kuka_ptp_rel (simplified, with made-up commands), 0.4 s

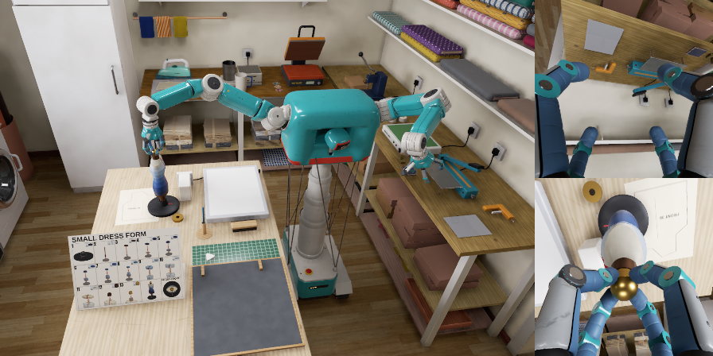R joints 43 125 -79 57 133 -84 87, 132 -813 316, 0 0 -100, -82 -57 0, 17, tips 0 -15 121, 16 0 121, 0 15 122, -15 0 122. L joints 121 40 -110 75 -66 114 -71, 473 261 375, -23 59 -77, -48 -76 -44, 84, tips 0 48 123, 49 0 123, 0 -49 123, -49 0 123. Torso joints 458. Base. Camera 1617 -613 1257, -79 16 -60, 17 98 4

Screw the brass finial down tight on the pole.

R: PTP_REL {A1 -1.38, A2 -0.09, A3 0.59, A4 0.01, A5 0.60, A6 0.25, A7 10.60}
R: GRIP(2.5)
L: PTP_REL {A1 0.01, A2 -0.05, A3 0.01, A4 -0.04, A5 0.01, A6 0.02, A7 0.01}
L: GRIP(84.5)
